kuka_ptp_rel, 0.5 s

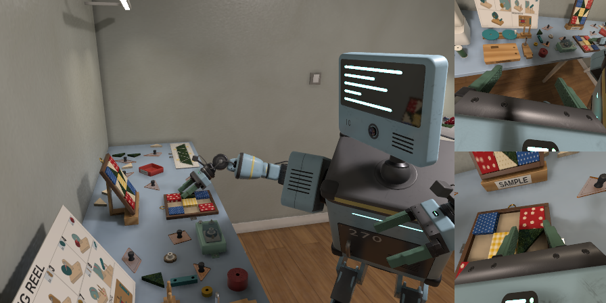R joints -32 23 89 99 -83 49 -30, 81 -790 33, 67 -50 -56, -60 -80 -1, 51. L joints 107 28 -34 136 -97 85 29, 391 18 249, 27 -80 -54, -94 -34 3, 110. Torso joints 256. Base. Camera 1061 41 637, -81 -50 -31, -53 85 0

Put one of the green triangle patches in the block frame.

R: PTP_REL {A1 0.02, A2 0.13, A3 -0.29, A4 0.21, A5 -0.32, A6 -0.31, A7 0.40}
R: GRIP(46.0)
